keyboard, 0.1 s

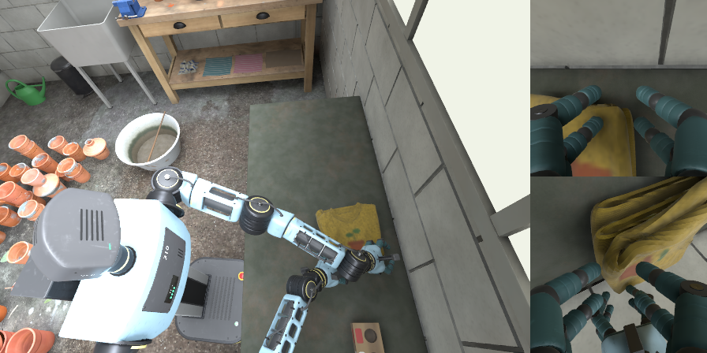R 165 921 181, 67 61 43, -11 -49 87, 33, tips 18 -25 131, 19 24 131, -19 25 131, -19 -25 131. L 301 919 200, 64 72 27, 12 25 -96, 33, tips 18 25 131, 19 -24 131, -19 -24 131, -19 24 131. Base. Camera 1805, -10 86 50, 99 11 0

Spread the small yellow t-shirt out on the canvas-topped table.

R> a1 r3 s2 z5 thumb 0 -1 0 ring 0 -1 0 L> a1 r4 s1 k1 z6 index 0 -1 0 ring 0 1 0
